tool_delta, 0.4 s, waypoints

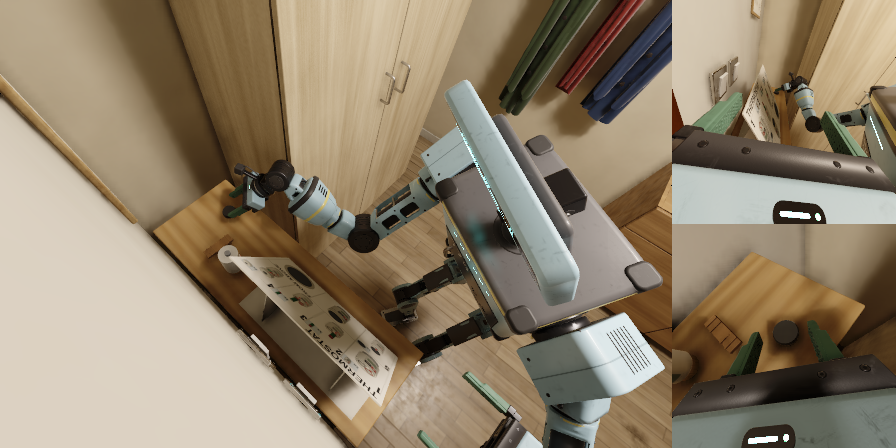R -271 873 549, -76 65 -8, -10 0 99, 64. L 217 584 -5, -69 7 72, 72 -4 69, 110. Base. Camera 921, 5 87 49, 100 -6 0

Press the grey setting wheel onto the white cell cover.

R499501504500500500500 L500500500
